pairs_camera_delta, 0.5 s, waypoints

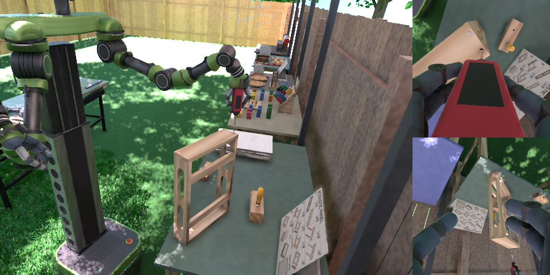R -517 74 873, 50 67 55, -39 -40 83, 55, tips 0 -37 145, 12 35 146, -12 36 147. L 142 -150 1282, -6 89 45, 99 -1 15, 35, tips 0 25 143, 12 -27 146, -12 -26 146. Base. Camera 1867, 6 -89 -46

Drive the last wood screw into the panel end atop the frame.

R: position x=+2 y=+1 z=+0 rotation rx=+0.0 ry=+0.0 rz=+0.1 grip=+1 thumb thumb_x=+0 thumb_y=+0 thumb_z=-1 index index_x=+0 index_y=+0 index_z=+0 middle middle_x=+0 middle_y=+0 middle_z=+0 | L: position x=+0 y=+17 z=+9 rotation rx=+0.4 ry=+0.1 rz=+0.9 grip=-15 thumb thumb_x=+0 thumb_y=-41 thumb_z=-22 index index_x=+0 index_y=+35 index_z=-14 middle middle_x=+0 middle_y=+35 middle_z=-14 | base forward=+0 left=+0 turn_left=+0.0
